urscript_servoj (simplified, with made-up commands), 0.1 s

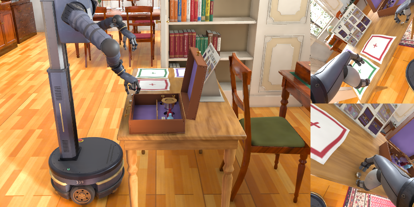R joints 60 42 -120 122 4 -80 119, 366 -163 33, 0 0 -100, 99 -17 0, 34, tips 14 22 125, 24 71 125, 6 72 126, -10 41 66, -21 39 59. L joints -27 47 17 144 53 -73 0, 331 269 205, 0 0 -100, -86 51 0, 52, tips 15 -13 125, 23 -81 126, 6 -80 125, -10 -40 66, -22 -39 59. Torso joints 770. Base. Camera 500 -2034 742, 0 92 -39, 100 -1 -2
right: servoj([1.0476, 0.7355, -2.1030, 2.1233, 0.0713, -1.3959, 2.0771])
right: rq_move(164)
right: set_thumb([0.014, 0.022, 0.125])
right: set_index([0.024, 0.071, 0.125])
right: set_middle([0.006, 0.072, 0.126])
right: set_ring([-0.010, 0.041, 0.066])
right: set_little([-0.021, 0.039, 0.059])
left: servoj([-0.4710, 0.8207, 0.2889, 2.5117, 0.9336, -1.2793, 0.0005])
left: rq_move(117)
left: set_thumb([0.015, -0.013, 0.125])
left: set_index([0.023, -0.081, 0.126])
left: set_middle([0.006, -0.080, 0.125])
left: set_ring([-0.010, -0.040, 0.066])
left: set_little([-0.022, -0.039, 0.059])
set_torso([0.770])
set_base([0.000, 0.000, 0.0000])

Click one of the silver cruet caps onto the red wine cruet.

right: servoj([1.0243, 0.7249, -2.1030, 2.0893, 0.0531, -1.3798, 2.0844])
left: set_thumb([0.015, -0.014, 0.125])
left: set_middle([0.006, -0.081, 0.125])
left: set_little([-0.021, -0.039, 0.059])
set_base([0.000, 0.000, -0.0001])
